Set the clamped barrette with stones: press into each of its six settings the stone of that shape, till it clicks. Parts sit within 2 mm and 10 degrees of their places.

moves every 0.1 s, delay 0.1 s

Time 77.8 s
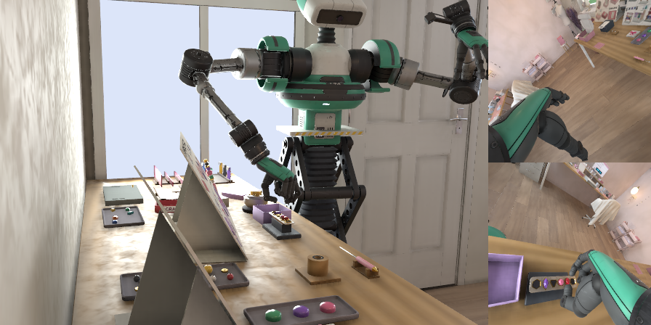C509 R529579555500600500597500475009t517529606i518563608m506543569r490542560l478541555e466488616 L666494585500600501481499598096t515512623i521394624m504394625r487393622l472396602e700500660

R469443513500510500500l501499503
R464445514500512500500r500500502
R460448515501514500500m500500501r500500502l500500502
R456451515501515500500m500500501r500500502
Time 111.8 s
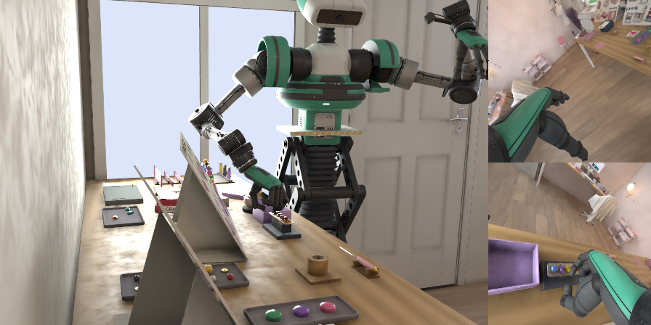C509 R522589560500600500596500471009t517530606i518564608m506543574r490540566l479539559e473531643 L666494585500600501480499598096t515512623i521394624m504394625r487393622l472396602e700500660

R500500501t500505500i500495500
R502499504i500495500
R503499505i501495500
R503499506t500502500i501494500
R503499505i501494500
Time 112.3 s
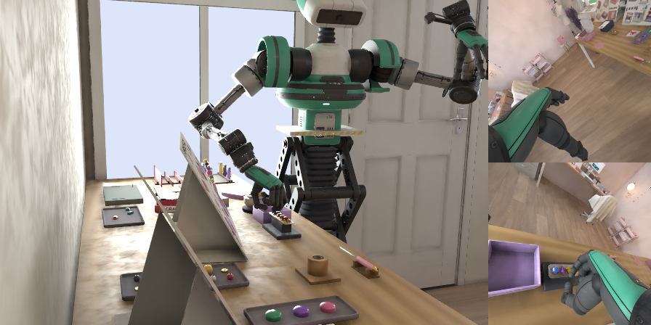C509 R523589561500600500596500471001t517534606i518559608m506543574r490540566l479539559e472531644 L666494585500600501481499598096t515512623i521394624m504394625r487393622l472396602e700500660

R503499505t500502500i500494499
R503499505t500503500
R503499505t500503500
R503499505t500504500i500499500
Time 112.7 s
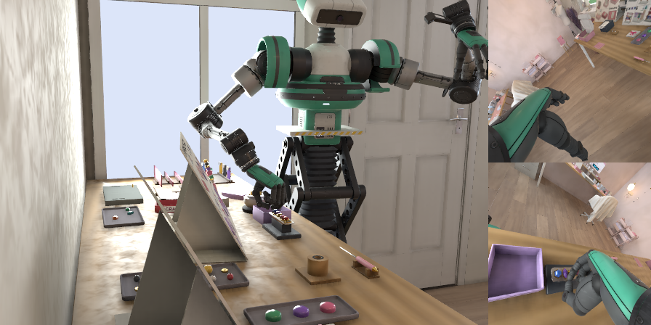C509 R524588563500600500596500471000t517537606i519552608m507543574r490540566l479539559e472531645 L666494585500600501481499598096t515512623i521394624m504394625r487393622l472396602e700500660

R504499506t500504500
R504499506t500505500
R503499505t501502498i501497498m500500499
R503499505t501504497i501495497m500500497r500500497l500500497
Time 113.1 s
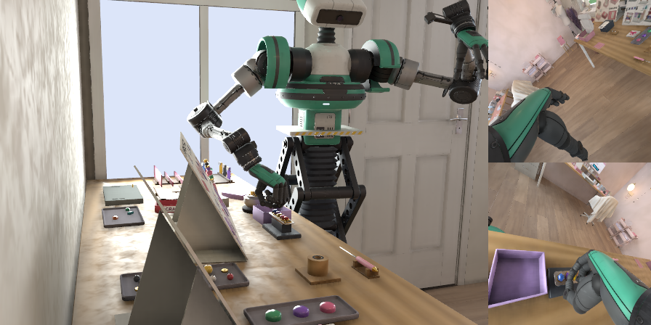C509 R526588565500600499596499471000t517540607i519552608m507543574r490540566l479539559e471531647 L666494585500600501481499598096t515512623i521394624m504394625r487393622l472396602e700500660

R503500505l501500497
R503500506m500500497r500500497
R503500505m500500497r500500497l501501498
R502501503m500500497l500500498
